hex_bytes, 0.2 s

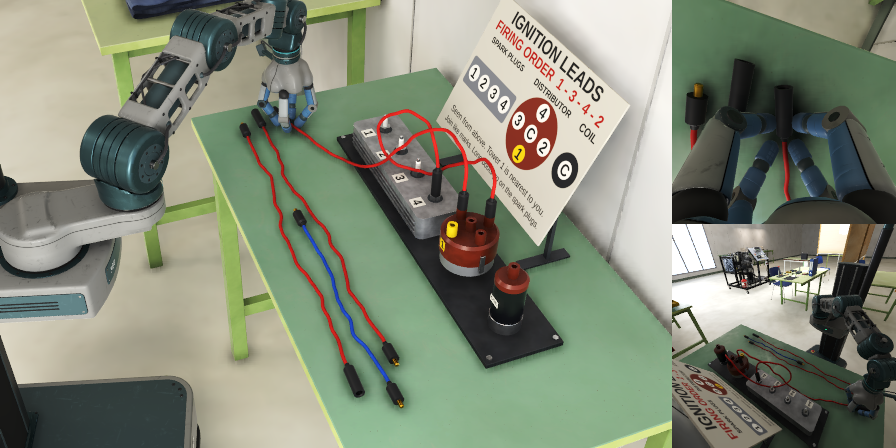R -103 1186 1725, 0 100 0, 99 0 -13, 26, tips 0 -24 158, 25 0 158, 0 21 158, -23 0 157. Base. Camera 1204, 0 65 76, 100 0 0

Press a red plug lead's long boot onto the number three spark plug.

800800800800800800DEB8007F47FB8008008008007D27FA829800800800800800
